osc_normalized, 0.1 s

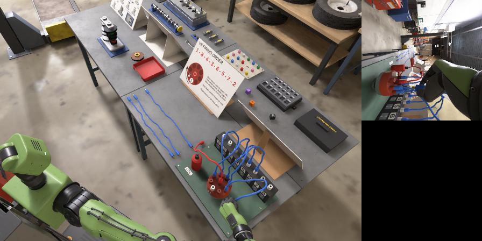R 417 -627 1068, 81 10 -58, 9 95 28, 2, tips 15 36 123, 16 61 125, 7 45 63, -10 43 56. Base. Camera 10 -635 2113, 49 31 -81, 54 -84 0

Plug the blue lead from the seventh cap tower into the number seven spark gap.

[0.012, -0.036, -0.002, -0.015, 0.011, -0.042, 1.00, 0.000, 0.000, 0.000, 0.000, 0.000, 0.000, 0.000, 0.000, 0.000, 0.000, 0.000, 0.000, 0.000, 0.000, 0.000]
